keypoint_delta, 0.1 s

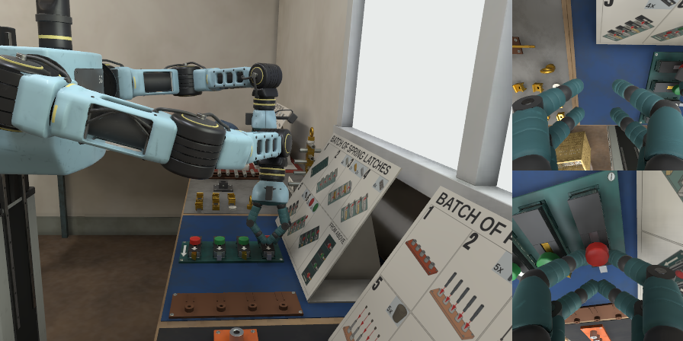R 41 370 866, -3 97 -24, 99 0 -13, 18, tips 19 -17 130, 19 17 131, -19 6 127, -19 -5 127. L 26 229 1093, 0 100 -1, 10 -1 -99, 30, tips 19 23 131, 19 -23 131, -19 -23 131, -19 23 131. Base. Camera 419, 1 24 97, 100 -4 0

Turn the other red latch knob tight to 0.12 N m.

R508500497487499527444499504t500515494i500476489m500489494r500511494 L500500500500500495500500504t500501500i500500500m500500500 B500500500
